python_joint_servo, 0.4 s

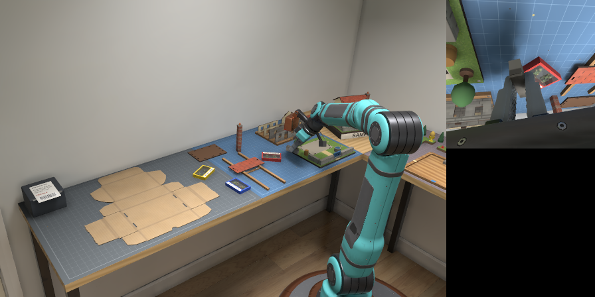R joints 30 -11 124 30 49 -63, 561 -190 67, 48 15 -86, -29 96 1, 13. Base. Camera -553 1078 942, 69 -55 -47, -61 -79 3
arm.servo_j([0.520, -0.198, 2.167, 0.516, 0.862, -1.094])
arm.gripper.move(0.013)
base.move(0.000, 0.000, 0.000)

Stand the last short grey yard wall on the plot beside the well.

arm.servo_j([0.765, -0.111, 2.084, 0.526, 0.887, -1.167])
arm.gripper.move(0.007)
